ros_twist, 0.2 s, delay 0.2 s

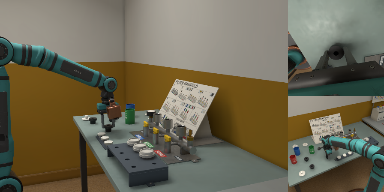R 556 208 29, 0 0 -100, 99 12 0, 46. Camera 380 -1315 439, 24 96 -16, 97 -24 0

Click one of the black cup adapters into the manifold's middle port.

twist: {linear: {x: 0.073, y: -0.076, z: 0.120}, angular: {x: 0.00, y: 0.00, z: 0.00}}
gripper: {position: 0.036}
